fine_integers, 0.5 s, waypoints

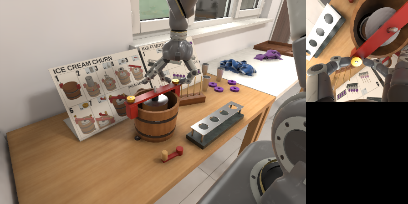R 537 -269 188, 0 0 -100, 78 62 0, 32, tips 0 -29 158, 30 123 159, 0 26 160, -30 124 157. Camera 102 248 503, 63 -57 -52, -67 -74 -1
53657,-26926,18771,13650,28278,36,3241,0,-2935,15791,3034,12258,15894,0,2635,15956,-3034,12378,15747

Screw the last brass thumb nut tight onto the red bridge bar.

53720,-26921,18732,13628,28289,37,960,0,-1735,15314,3034,12099,15946,0,726,15151,-3034,12045,16081
